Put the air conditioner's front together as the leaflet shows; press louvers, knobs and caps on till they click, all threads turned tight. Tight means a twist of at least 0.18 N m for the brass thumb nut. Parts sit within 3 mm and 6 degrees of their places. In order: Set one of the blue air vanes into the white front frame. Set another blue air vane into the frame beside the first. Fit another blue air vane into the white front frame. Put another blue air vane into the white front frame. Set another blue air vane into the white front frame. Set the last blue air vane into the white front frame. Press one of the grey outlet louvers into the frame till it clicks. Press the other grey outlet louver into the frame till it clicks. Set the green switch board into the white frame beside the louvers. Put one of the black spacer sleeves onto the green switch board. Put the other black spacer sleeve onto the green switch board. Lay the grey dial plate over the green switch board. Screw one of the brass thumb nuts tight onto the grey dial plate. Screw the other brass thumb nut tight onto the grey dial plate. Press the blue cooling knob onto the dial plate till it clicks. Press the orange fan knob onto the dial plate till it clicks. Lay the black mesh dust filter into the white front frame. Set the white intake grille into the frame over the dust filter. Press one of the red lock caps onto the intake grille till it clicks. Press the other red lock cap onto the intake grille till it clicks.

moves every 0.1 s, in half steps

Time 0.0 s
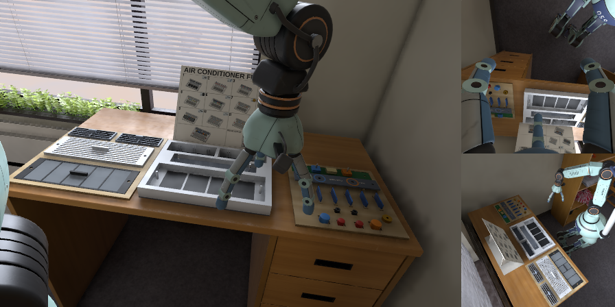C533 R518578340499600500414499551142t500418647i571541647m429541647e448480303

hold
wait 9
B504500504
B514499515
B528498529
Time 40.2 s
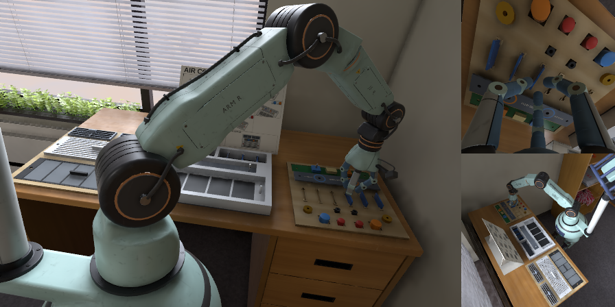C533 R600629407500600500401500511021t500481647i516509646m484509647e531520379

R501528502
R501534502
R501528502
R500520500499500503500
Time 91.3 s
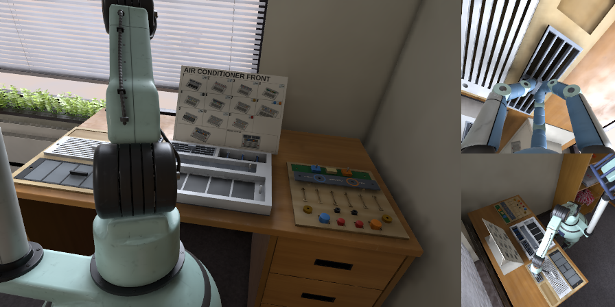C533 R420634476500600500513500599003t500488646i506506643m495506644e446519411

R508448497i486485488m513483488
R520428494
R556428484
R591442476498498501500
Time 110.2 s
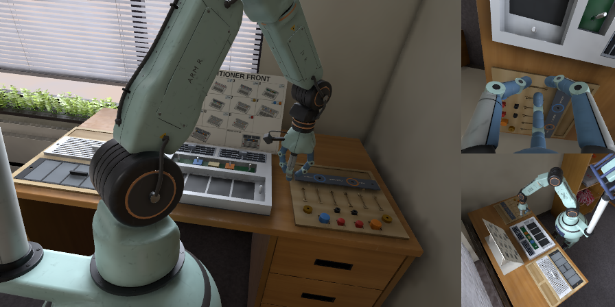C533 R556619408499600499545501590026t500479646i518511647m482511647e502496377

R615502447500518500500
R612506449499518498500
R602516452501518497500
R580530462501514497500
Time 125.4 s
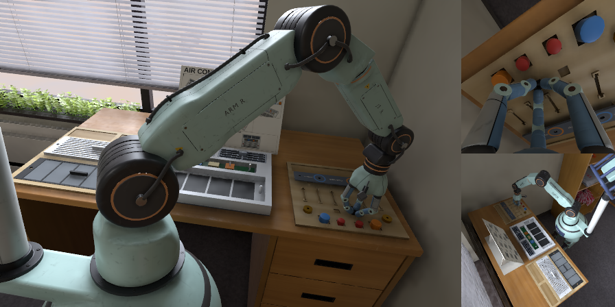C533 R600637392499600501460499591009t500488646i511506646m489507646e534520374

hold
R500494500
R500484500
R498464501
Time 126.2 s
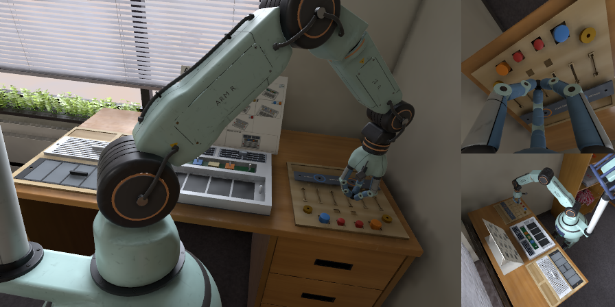C533 R594621395500600501460499592009t500488646i511507646m488507646e525509373

R395480554498502501500
R384496560
R383500559
R383500559500500500500
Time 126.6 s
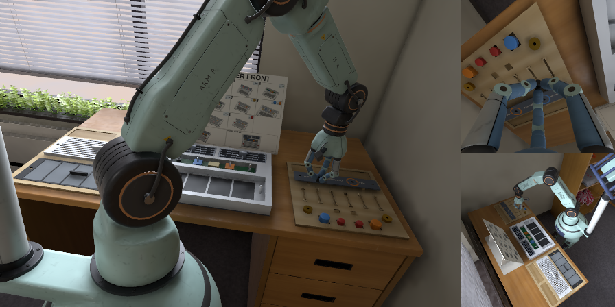C533 R573618406500600500461500592009t500488646i511507646m488507646e509500377

R383500559
R382502560
R388502558499502503500
R391500556
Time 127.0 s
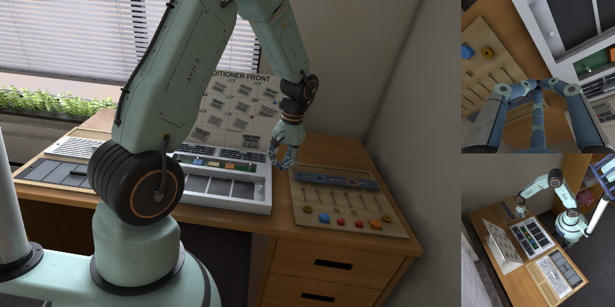C533 R545618420500600499461501592009t500488646i511507646m488507646e496495380

R398502552
R418512542
R440520533
R468522520
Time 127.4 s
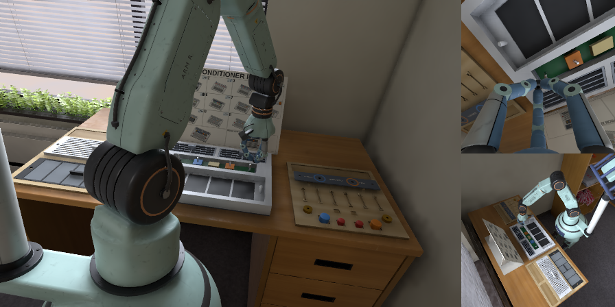C533 R526621430500600499462501592009t500488646i511507646m488507646e489494383

R485520507
R496512500500500500500
R500504500
hold
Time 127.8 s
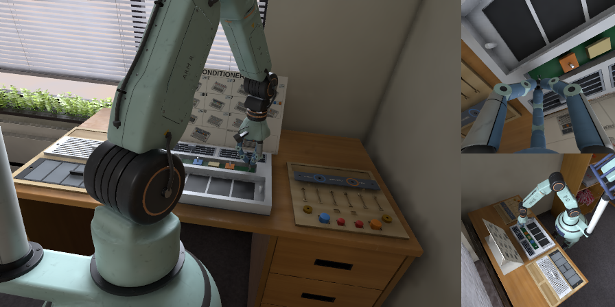C533 R524623430500600499462501592009t500488646i511507646m488507646e489495385

hold
hold
R500502500504500500500
R499504503511500498500
R499504503511502498500
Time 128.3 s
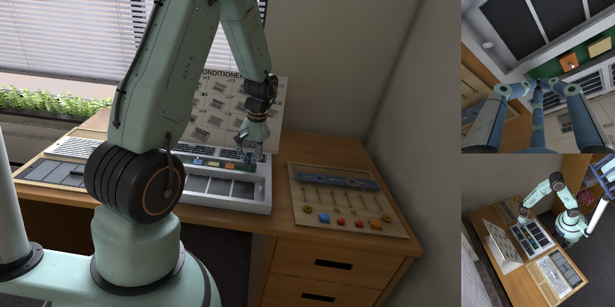C533 R524624431501600503462498592009t500488646i511507646m488507646e489495384

R501506502509502499500
R500508500504500500500
R500510500t500504498m507496496
R498510501
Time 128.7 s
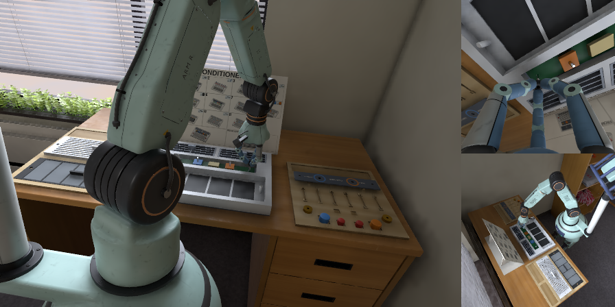C533 R524626431501600506462495592009t500488646i511507646m488507646e489495384

R500510500
R500510500
R500510500
R500510500
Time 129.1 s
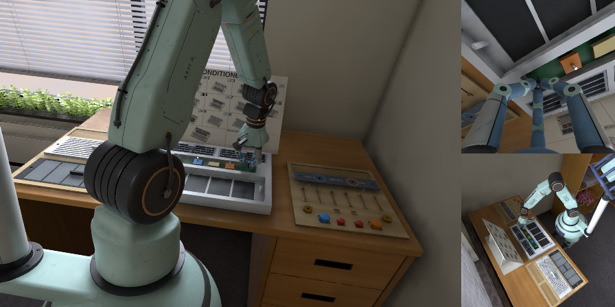C533 R524628431501600506462495592009t500488646i511507646m488506646e490496385

R500512500
R500510500
R500510500
R500510500
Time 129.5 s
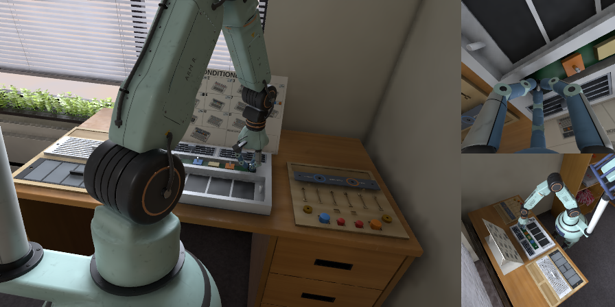C533 R524630431501600506462495592009t500488646i511507646m488506646e491497387

R498510501
R498506501
R500504500
hold
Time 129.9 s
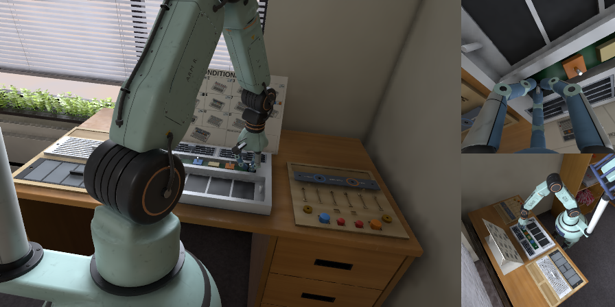C533 R524632431501600506462495592009t500488646i511506646m488506646e491498387

hold
hold
R500498500t500502499i497498498m504499498
Rt500499500i499500500m501500500
R500498500t500498500i502501500m498501500
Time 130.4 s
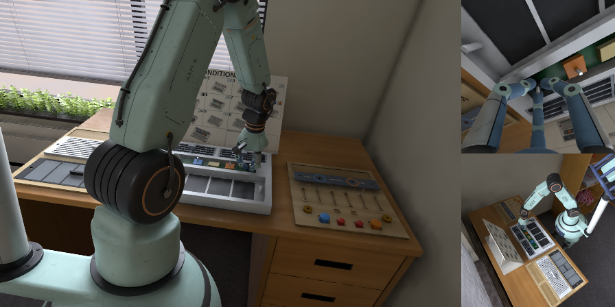C533 R524631431501600506462495592011t500487646i512507646m488507646e491498387

Rt500496500i503502500m497502500
hold
Rm499501500
Rt500499500i502501500m499500500
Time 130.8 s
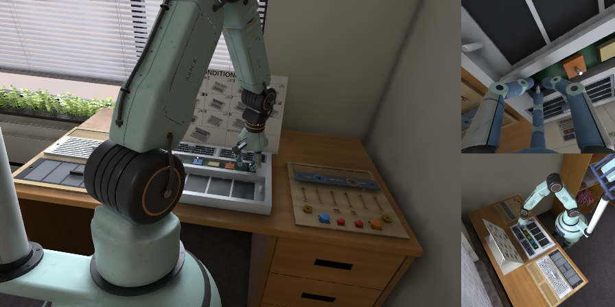C533 R524631431501600506462495592017t500483646i514508646m485508646e491498387

R500496500t500499500m499500500
R500488500
R500478500
R502470499
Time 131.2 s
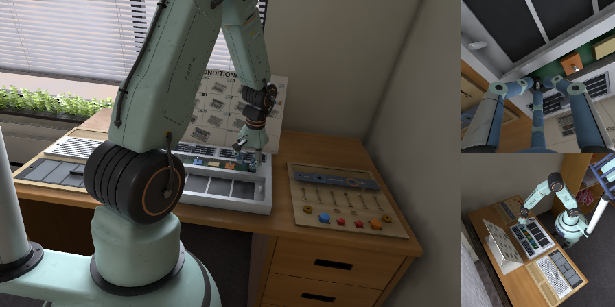C533 R524628431501600506462495592019t500482646i515509646m485508646e490496386

R511462498
R523456500500502500500t500494500i505503500m494504500
R545466500498508501500t500482500i516509500m484510500
R566480499498514501500t500471500i525515500m475515500
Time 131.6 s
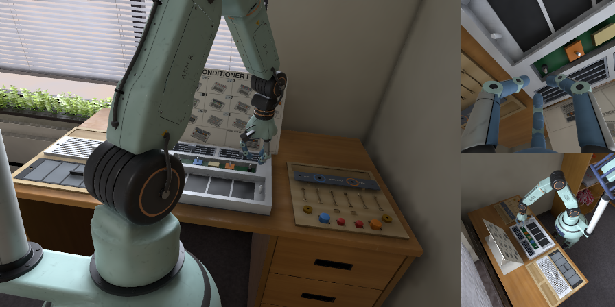C533 R531620431501600506466495594041t500471647i524514647m476514646e490494382

R577492499498516501500t500475500i522513500m478513500
R582498498498516501500
R582500498497516499500
R582500498497516499500
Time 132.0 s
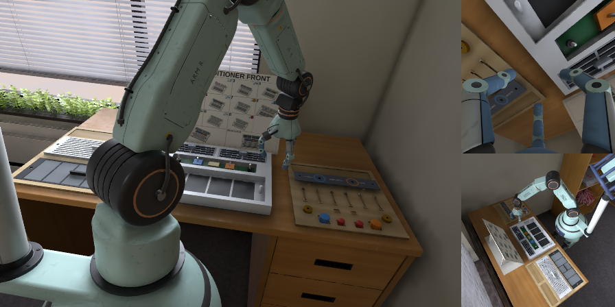C533 R549619431501600504477496597081t500451647i542524647m458524646e498498384

R580500500497516499500
R582500499498516501500i501500500
R582500498498516501500
R582500498499516498500
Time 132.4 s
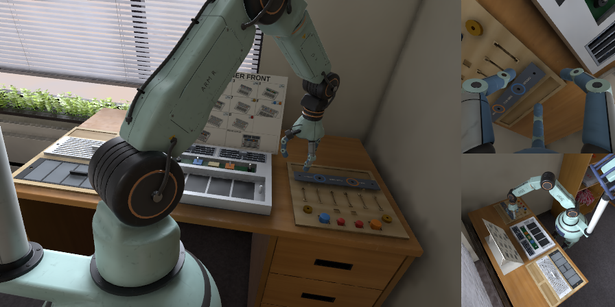C533 R567619430500600502489498599082t500451647i542524646m458525646e508505386

R580500500499516498500
R580500500498516501500
R579502498498516501500
R574504498497514499500
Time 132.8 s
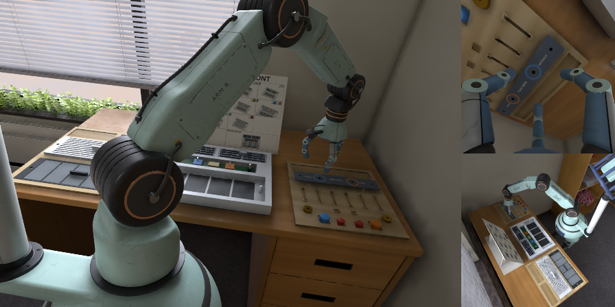C533 R584620430499600501502499600082t500451647i542524646m458525646e519514387

R568508500499516498500
R558514499499516498500
R545522500
R533528500500504500500
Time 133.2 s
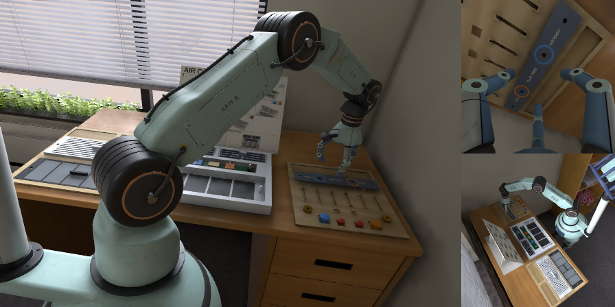C533 R596623430500600500510500599082t500451647i542524646m458525646e527524388

R522528501
R512524500
R504518500
R500510500
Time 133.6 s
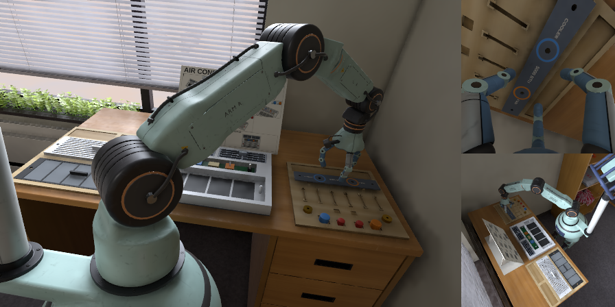C533 R598628430500600500511500599082t500451647i542524646m458525646e530529389

R500506500
hold
hold
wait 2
R500508500
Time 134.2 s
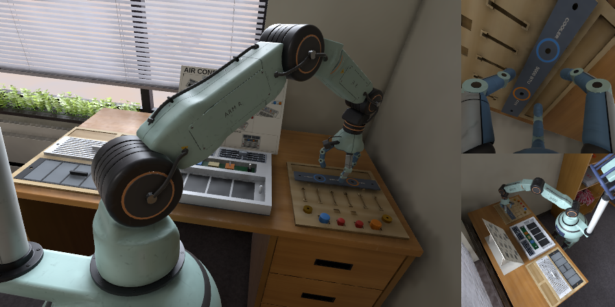C533 R598629430500600500511500599082t500451647i542524646m458525646e530529389

R500518500
R499528498
R499534498502498499500
R500528500
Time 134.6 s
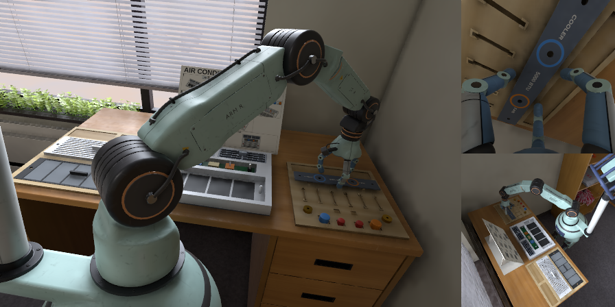C533 R598635430500600501510499600082t500451647i542524646m458525646e531531389

R500518500
hold
hold
R499500498t500505500i496498500m504497500
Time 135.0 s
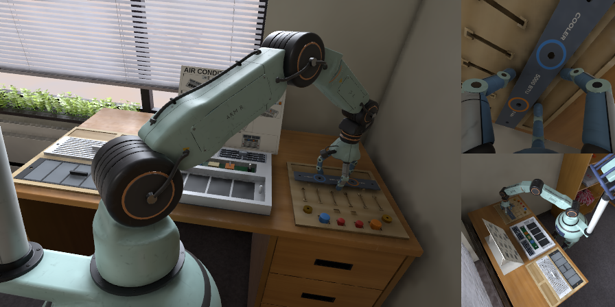C533 R598637430500600501510499600082t500451647i542524646m458525646e532532390

hold
R500500500t500505500i496498500m504497500
Rt500505500i496498500m504498500
Rt500505500i496498500m504498500
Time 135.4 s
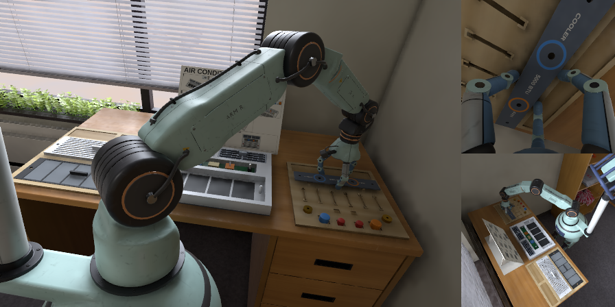C533 R598637430500600501510499600070t500457647i538522647m462521646e532532390

Rt500505500i496498500m504498500
Rt500505500i496497500m504498500
Rt500499500i496497500m500500501
Rt500499500i496497500m499500500
Ri496497500
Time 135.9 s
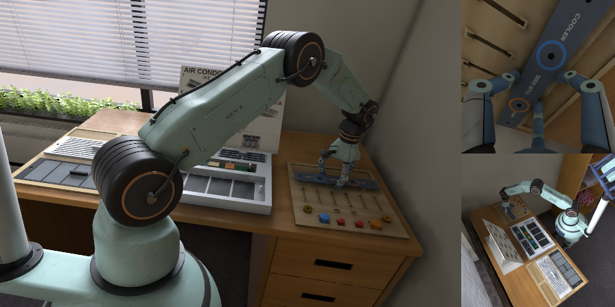C533 R598637430500600501510499600065t500458647i533520647m464521647e532532390

Rt500504499i498499499m503498499
Rt500508498i495497498m508495498
Ri495496498
Rt500507499i495495499
Rt500507499m503496500
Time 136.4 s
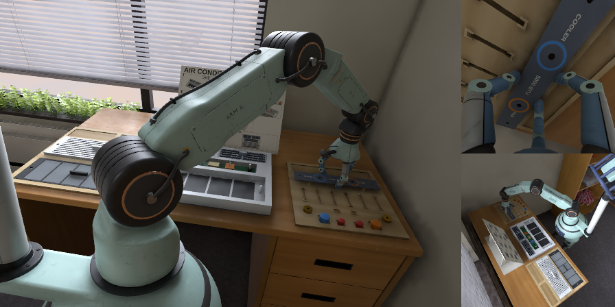C533 R598637430500600501510499600060t500460646i531520646m469520646e532532390

Ri497494499m502496500
hold
R500498500
R500490500
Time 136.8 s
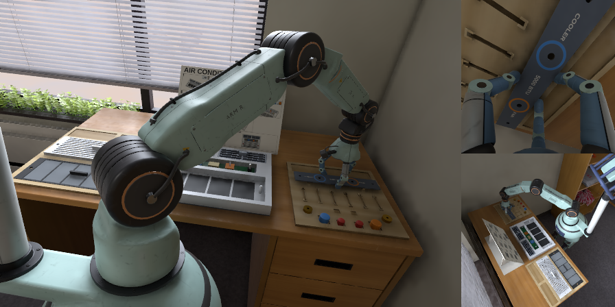C533 R598637430500600501510499600060t500459646i531519646m469520646e532532390

R498476501i498494499m501495499
R496454500
R487436501
R459426502
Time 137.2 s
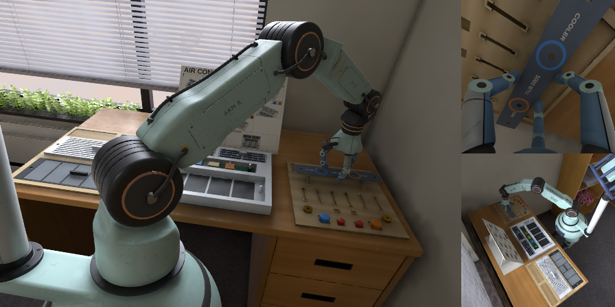C533 R597627430500600501510499600060t500459647i531519646m468519646e529527388

R428432505
R399456509500502500500
R384484511
R381498510
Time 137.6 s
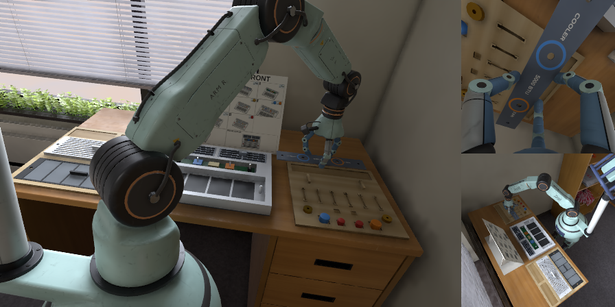C533 R577618432501600501511499599060t500459647i531519646m468519646e515510387

R381500510i499495500m500495500
R381500510
R380500511499502503500
R381500510
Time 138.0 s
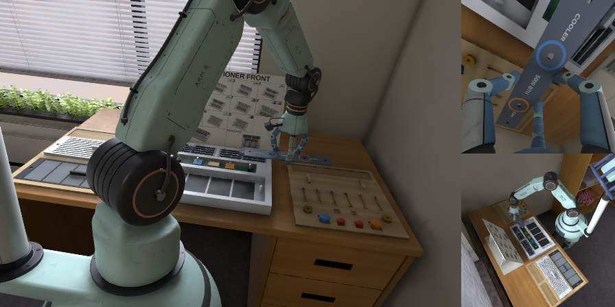C533 R550618434501600501512499599060t500459647i531519647m468519646e500500386

R383500509
R379500510
R381500510
R384500511
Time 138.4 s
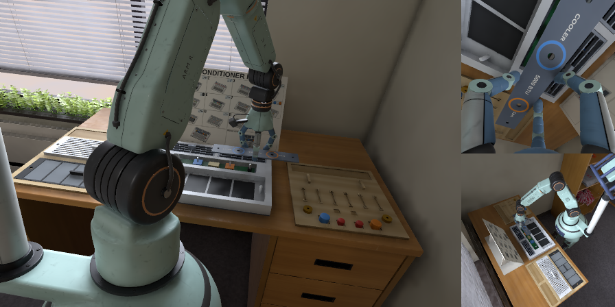C533 R524618436501600501512499599060t500459647i531519647m468519646e488494384

R384500511498502501500
R390506510
R402514509
R429526507501500502500
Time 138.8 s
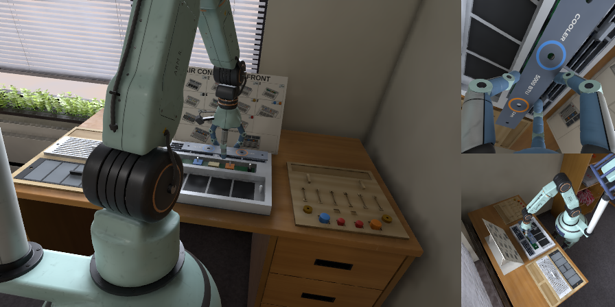C533 R501619438501600500513500599060t500459647i531519647m468519646e479492383

R455532504
R478530502
R492520503
R500510500
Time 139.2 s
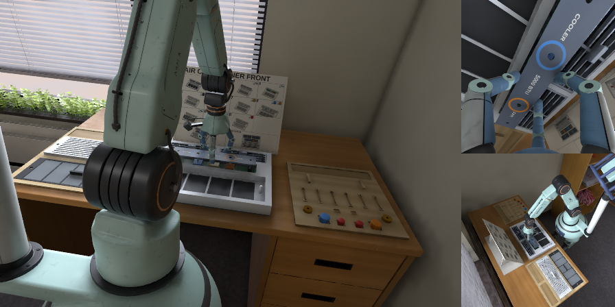C533 R494625438501600500513500599060t500459647i531519647m468519646e477494386

hold
hold
R500500500
hold
Rt500507499i498494499
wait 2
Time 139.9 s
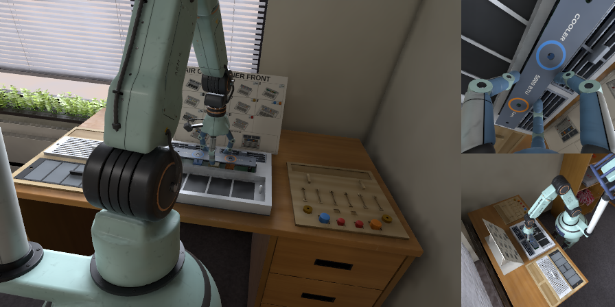C533 R494626438501600500513500599060t500459647i531518647m468518646e478494387

R500502500
R499506498
R499510498
R499510498
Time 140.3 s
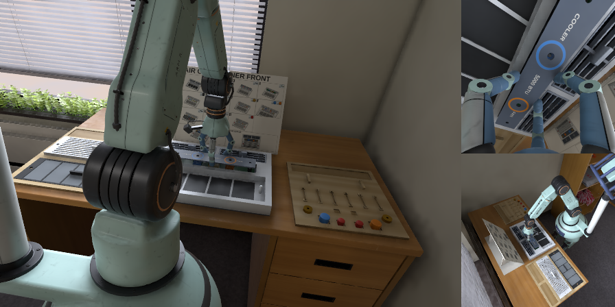C533 R494627438501600500513500599060t500459647i531518647m468518646e478494387

R500510500
R500508500
R500506500
hold
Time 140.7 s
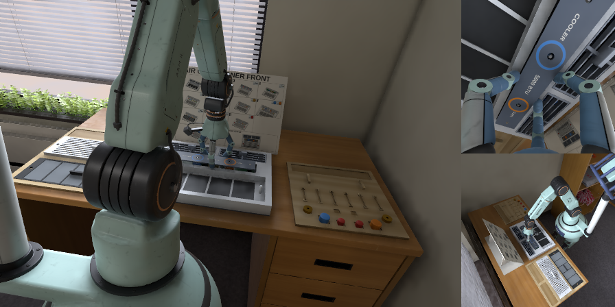C533 R494629438501600500513500599060t500459647i531518647m468518646e478495389

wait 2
Rt500504499i499497499m500498499
Rt500501500i499500500m501500500
Rt500498500i502501500m498501500
Rt500496500i504502500m496502500
Rt500495500i509504500m493503500
hold
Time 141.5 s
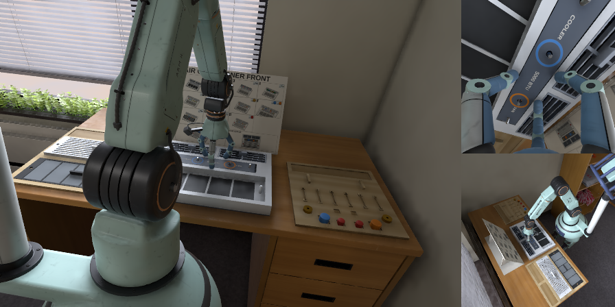C533 R494629438501600500513500599068t500454647i534521647m464520646e478495389

Rt500501500i505502500m497502500
R500498500
R500492500
R500484500
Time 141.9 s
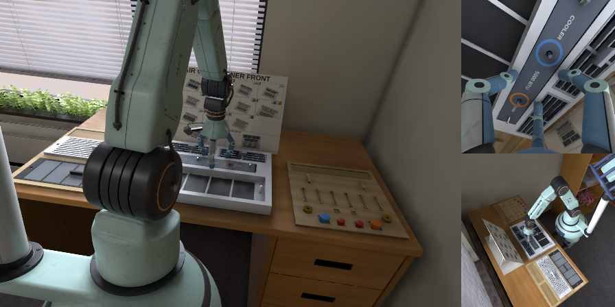C533 R494628438501600500513500599074t500455647i539523647m461522646e478495388

R500474500
R500468500
R502474499
R502484499
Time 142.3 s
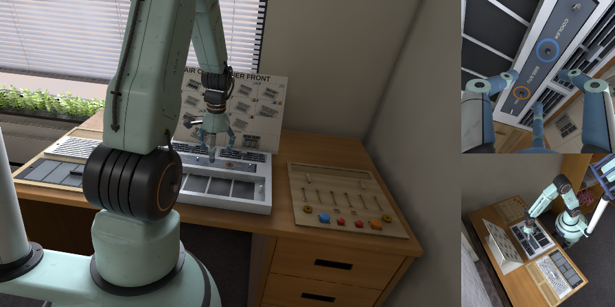C533 R494622438501600500513500599073t500455647i539523647m461522646e477492384

R500494500
hold
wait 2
Rt500494502i504503502m495503502
Rt500482503i515509503m485509503
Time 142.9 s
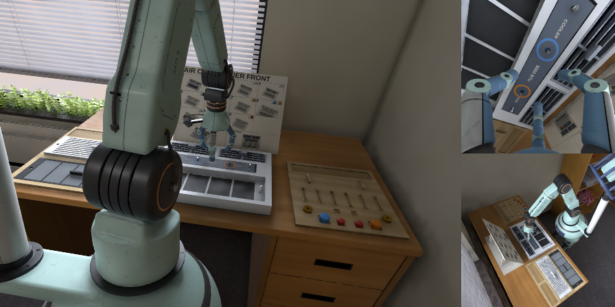C533 R494621438501600500513500599076t500454647i540523647m460523647e477492384

Rt500475501i525514501m475515501
Rt500472498i526515498m474515498
Ri518510497m481511497
Rt500488498
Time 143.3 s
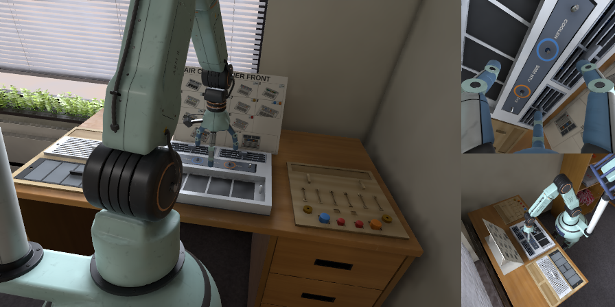C533 R494622438501600500513500599139t500423648i568539648m433539647e477492384

hold
hold
R502498499t500506500i495497500m506497500
R505498497t500513500i490494500m511494500
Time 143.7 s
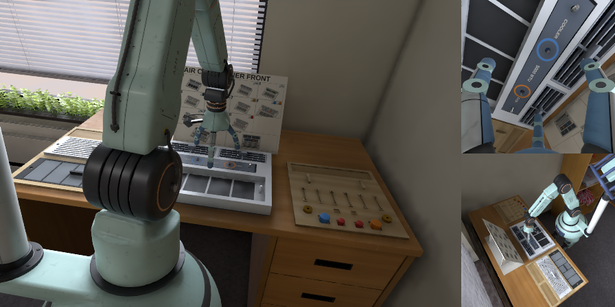C533 R494621438501600500513500599142t500419647i569540647m430540647e477492384

R512500493500498500500i490494500m510494500
R517500489t500509499i491495499m509494499
R524500485500498500500t500506500i491495500m510494500
R531500481500496500500t500505500i490495500m510494500
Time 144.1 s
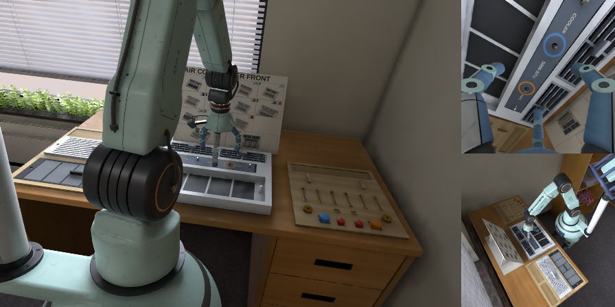C533 R498621436500600500512500599115t500433647i556532647m444532646e478491383

R536500478500494500500t500506500i490494500m511494500
R541500475500494500500t500507500i490494500m511494500
R547500470499494498500t500508500i490494500m510494500
R552500465499494498500t500508499i490494498m511494497
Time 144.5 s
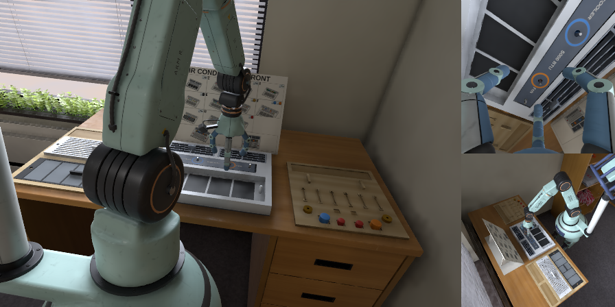C533 R507621430500600500507500600090t500441647i544526647m457525647e481491381

R553500464500494500500t500508499i490494494m510494493
R553500464500494500500t500509500i490494490m511494489
R554500466499492498500t500509500i489494488m511494489
R554500466499492498500t500512495i490494492m510494493
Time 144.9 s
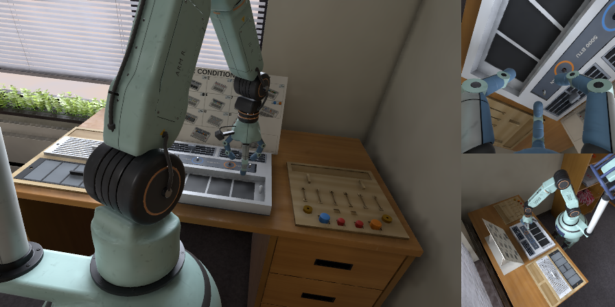C533 R519621422500600501502499600062t500452646i531518637m471517636e485490378

R556500465499494498500t500512491i496498496m503498497
R554500466500494500500t500512488i497498498m503498499
R554500466498492501500t500512491i497498499
R553500464497492499500t500508496i499499499m501499499
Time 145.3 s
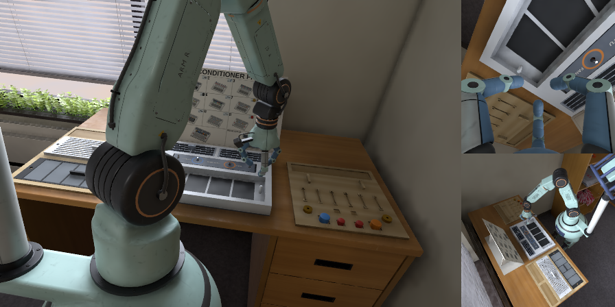C533 R531621415500600500496500600043t500468635i525514633m476514633e490491377

R553502464499494498500t500499503i496498498m504497498
R553500464499494498500t500494503i499500500m501499500
R554500466499492498500t500500498
R554500466500492500500t500504496m499501501
